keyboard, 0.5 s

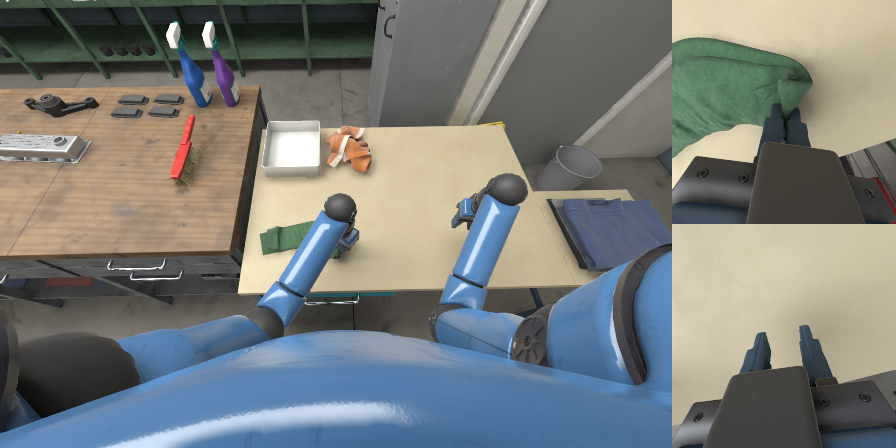R 378 694 383, 2 98 17, 99 0 -13, 35. L 16 758 338, 2 100 1, 80 -1 -60, 8. Base. Camera 1596, 0 88 48, 100 0 0

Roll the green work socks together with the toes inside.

L> a13 r8 w9 k7 q3 l12 x1
